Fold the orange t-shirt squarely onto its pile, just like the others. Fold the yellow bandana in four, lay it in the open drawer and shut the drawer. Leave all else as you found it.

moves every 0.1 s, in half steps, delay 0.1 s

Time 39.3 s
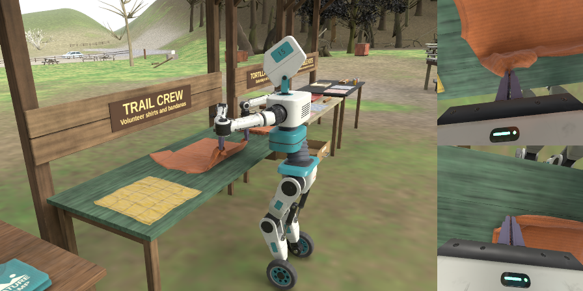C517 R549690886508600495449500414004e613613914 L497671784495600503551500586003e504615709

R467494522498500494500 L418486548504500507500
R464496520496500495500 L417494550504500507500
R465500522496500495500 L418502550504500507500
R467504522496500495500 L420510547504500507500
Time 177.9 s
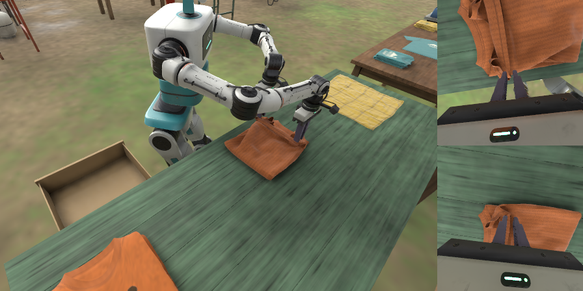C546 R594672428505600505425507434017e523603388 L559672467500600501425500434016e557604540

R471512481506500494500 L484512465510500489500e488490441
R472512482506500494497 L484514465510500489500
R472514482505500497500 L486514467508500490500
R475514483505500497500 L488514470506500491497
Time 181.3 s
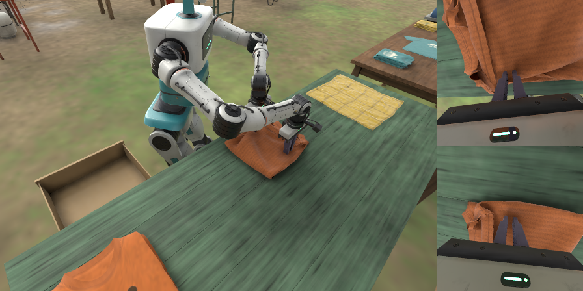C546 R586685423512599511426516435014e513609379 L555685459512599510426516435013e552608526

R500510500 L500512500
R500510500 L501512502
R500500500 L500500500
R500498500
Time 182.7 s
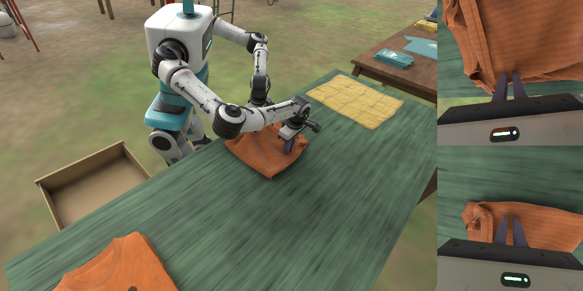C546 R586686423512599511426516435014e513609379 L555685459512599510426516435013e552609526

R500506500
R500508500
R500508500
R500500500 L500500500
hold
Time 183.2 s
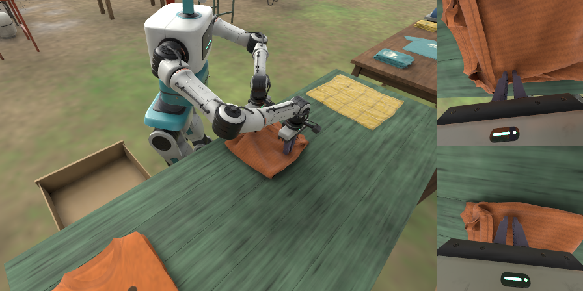C546 R586686423512599511426516435014e513609379 L555685459512599510426516435013e552608526

hold
hold
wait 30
R505504504497500502509 L504504502499500503509
R507504507493500504519 L507506507496500505519
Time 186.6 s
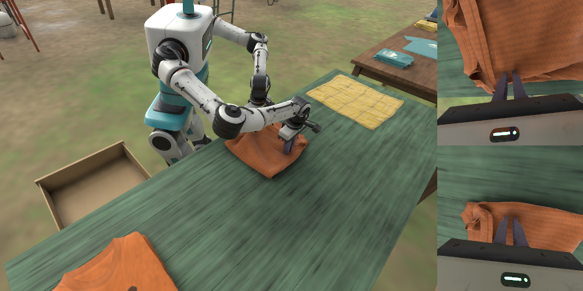C546 R586686423512599511426516435014e514609380 L555685459512599510426515435013e553609527

R508504509493500504500 L510504508494500506500
R510504508496500505528 L511504510496500505528
R509504506496500505500 L510504508498500504500
R506504506496500505510 L507504507498500504519
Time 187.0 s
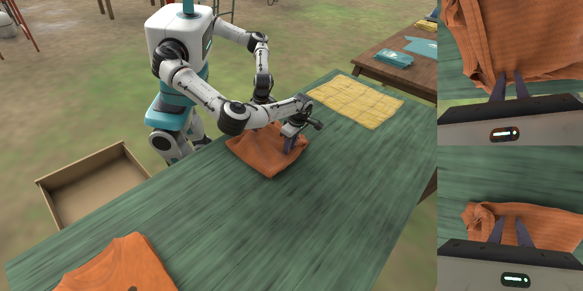C546 R588686425508599507425511434042e519609384 L557685460508599507425510434040e554609531

R508504505498500504500 L507504507498500504500
R508504505497500502510 L507504507498500504510
R509504506 L508504509
R507504507498500501509 L507504507499500503509
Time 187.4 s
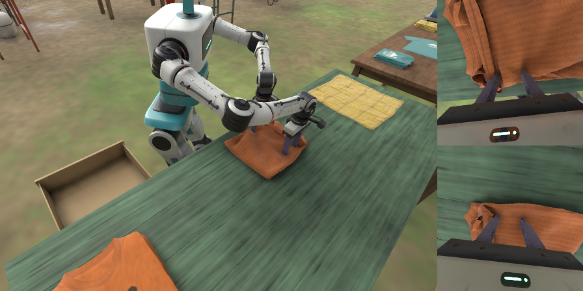C546 R590686426506600504425507434061e521609387 L559685462505600504425507434061e555610534

R510504508499498503500 L508504509
R509504506499500503510 L508504509498500501510
R510502508 L510504508
R507504507498500501509 L507504507501500502509
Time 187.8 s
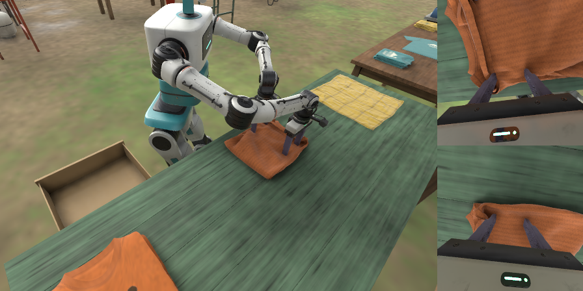C546 R592686428504600503425505434080e524608391 L560685463504600503425505434080e555610536

R508504509 L510504508501500502500
R509504506500500500509 L510504508500500500509
R510502508 L510504508500500500500
R509504506500500500510 L507504507500500500510
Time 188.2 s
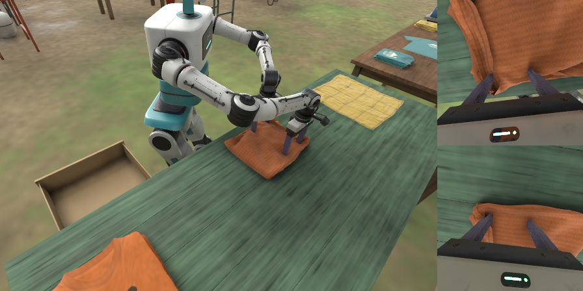C546 R593686430503600502425504434098e525608393 L562685465503600502425504434097e555610538

R510504508 L509504511
R509504506500500500509 L508502509500500500509
R510502508 L510502508
R507504507500500500510 L510504508502500499509
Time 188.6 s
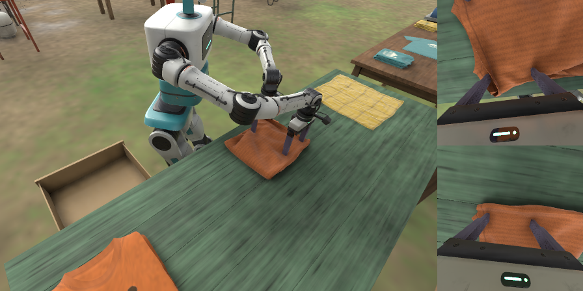C546 R595686431503600502425503434117e527609396 L564685466502600501425503434116e556610540

R508504509 L511504510502500499500
R507504507 L508502509
R506502506
hold
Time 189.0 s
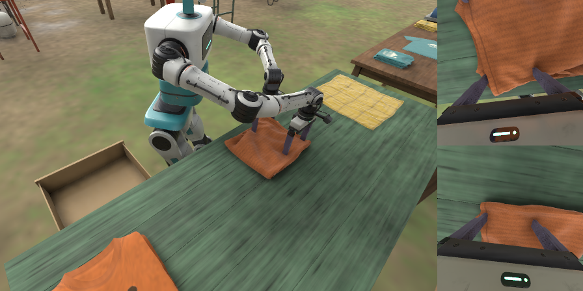C546 R596686432502600502425503434127e528609398 L565685468502600501425503434125e556610541

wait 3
R503504501
R503494501 L503494501
R501478502 L503478501
R501462502 L501464502
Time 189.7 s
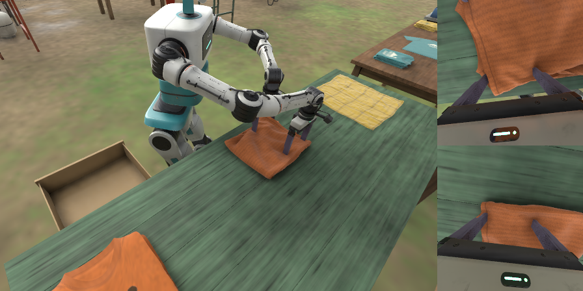C546 R597685433503600502425503434126e528608398 L565684468502600502425503434125e556609541

R500454500500500500500 L501458502
R500454500500496500490 L500456500500496500491
R500456500498490501500 L496458498501490502500e503474498
R498456501498484501475 L492458498501486502475
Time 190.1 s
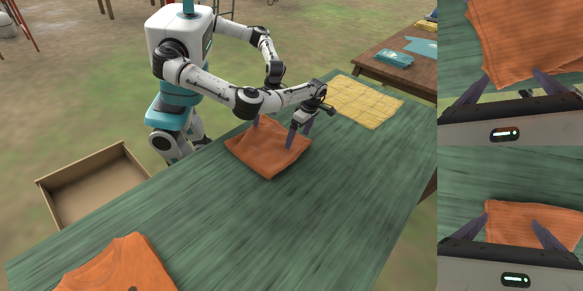C546 R597675433503600502427503432126e528603397 L565675468503600502427503432125e557604541

R496458505498480501500 L485458495498480501500
R494460509498478501460 L476460492498478501485
R491462513501476502500e502478499 L468464487498476501500
R491464513499476503485e501478502 L460466486499476503486
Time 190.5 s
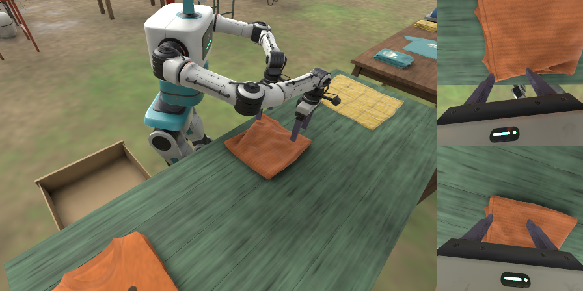C546 R596666434502600501438502421086e529599396 L561666467502600501438502422085e557600540

R490468514498478501500e500480500 L454468484499478503500
R488474518498480501488 L451472484500480500488
R486478516498480501500 L449478483500480500500
R488482515500482500491 L451482484499482503491
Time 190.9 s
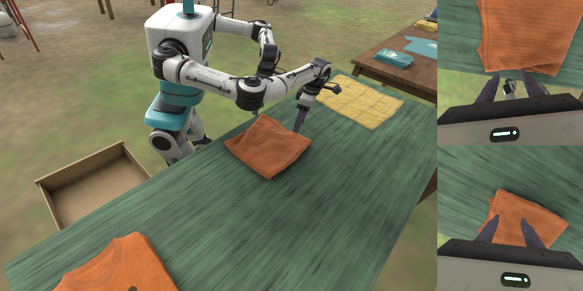C546 R593659437501600500452501412060e529595397 L551659463501600501452501412059e557598536

R489486512501484502500 L457484485499484503500
R492492510499488503500 L468490487500490500500
R497496507 L484496494500496500500
hold
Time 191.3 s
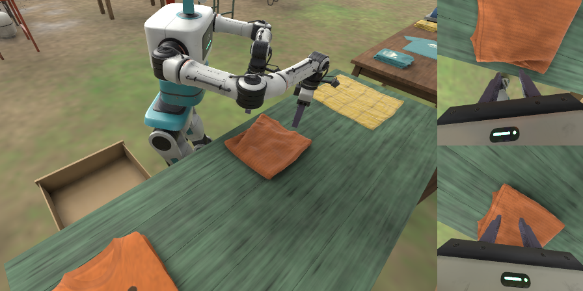C546 R591656440500600500462500407051e530594397 L543656460500600501461501408050e556598533

hold
hold
B500500496
B500500485
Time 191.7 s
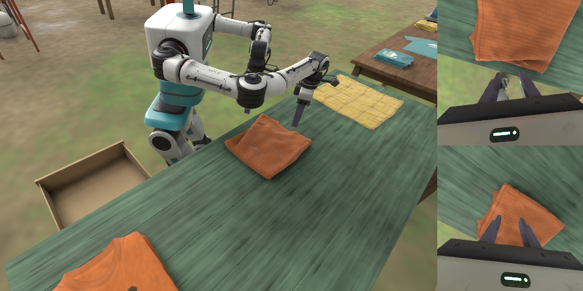C546 R591656440500600500462500408051e529594397 L543656460500600501461501408050e556598533

B500500470
R498500497 B500500456
R498500497 B500500444
R498500497 L499500498 B500500436
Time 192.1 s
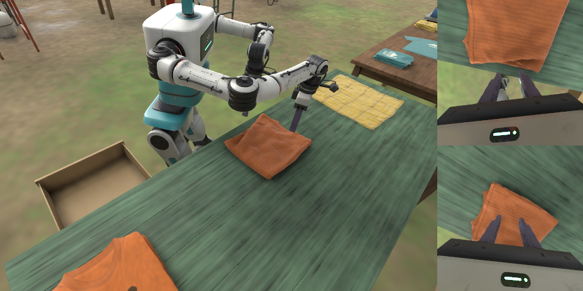C546 R584656426500600500452500412051e516594389 L538656451500600501452501412050e560598520

B500500432
B500500432
L500500500 B500500435
B500500442
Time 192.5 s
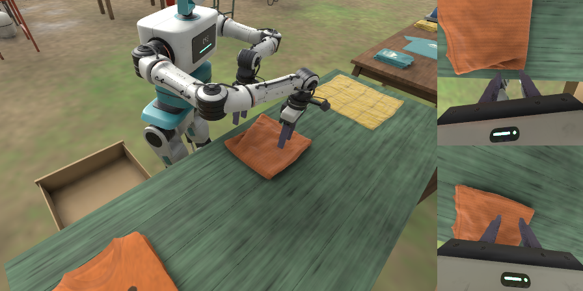C546 R567656401500600500435500424051e492594379 L527656436500600501435501424050e563598498

B500500452
R501500502 B500500466
B500500481
R504500502 L501500502
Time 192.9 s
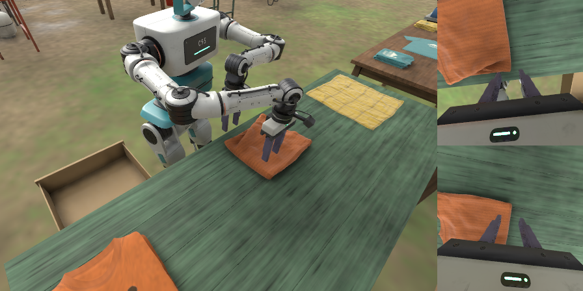C546 R553656388500600500426500433051e479594376 L519656427500600501425501434050e562598487

hold
L503500501
hold
hold
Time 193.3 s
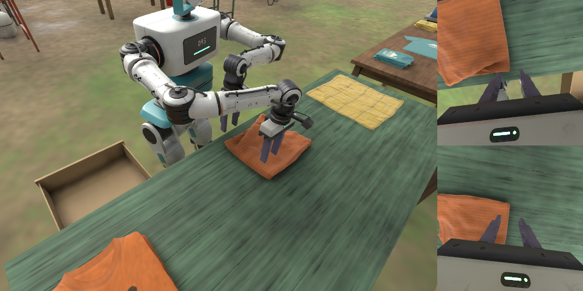C546 R553656388500600500425500433051e479594376 L519656427500600501425501434050e563598487

hold
R491500497500502500500
R477500491500504500497
R456500480500508500500
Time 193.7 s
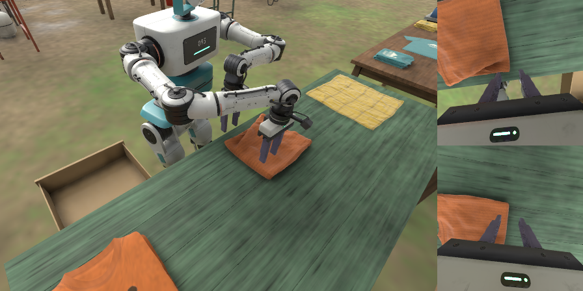C546 R551656387500600500424500435051e477594375 L519656427500600501425501434050e563598487

R439500472501512502500
R424500468501514502500
R413502465501516502500
R411502465502516503494
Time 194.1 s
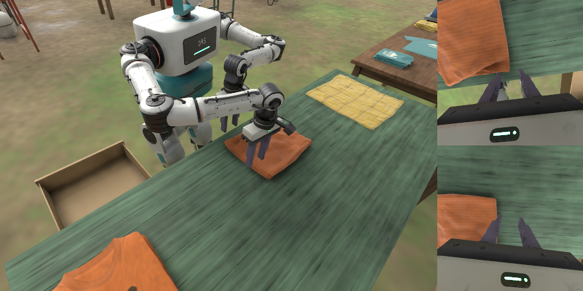C546 R535656380500600500418500443048e461596367 L519656427500600501425501434050e563598487

R411500465502516503491e414494474
R410502468501516502500
R409502470501516502500
R411500472502516503500
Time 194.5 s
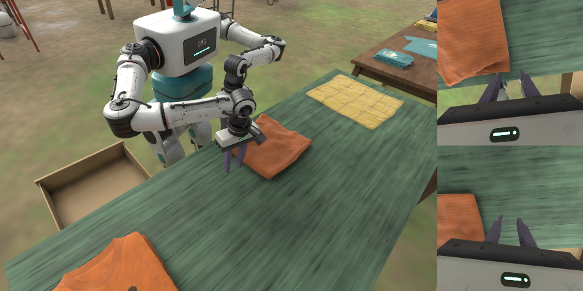C546 R515656373499600501411500454039e441595362 L519656427500600501425501434050e563598487

R409502473502518503495
R408502476502518503500
R410502479501516502497
R410502482501516502500
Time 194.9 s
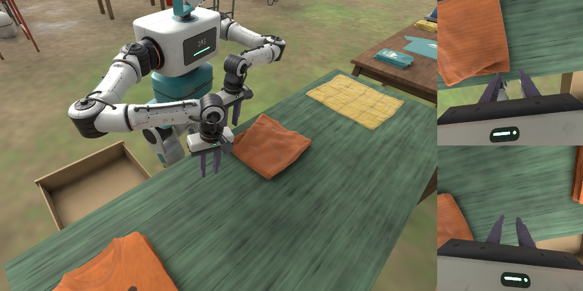C546 R495657367499600502406499466031e421595363 L519656427500600501425501434050e563598487

R409502485502516503497
R407502489503516505500
R407504493502518503497
R407504496500518504500
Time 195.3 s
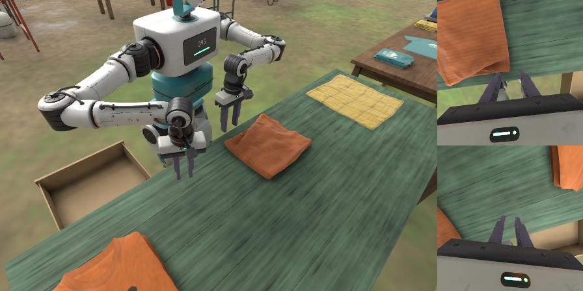C546 R474657365497600504402498479025e401594369 L519656427500600501425501434050e563598487

R405502497502516506500
R404502498503516505500
R404504498503518505495
R402506499503518505500
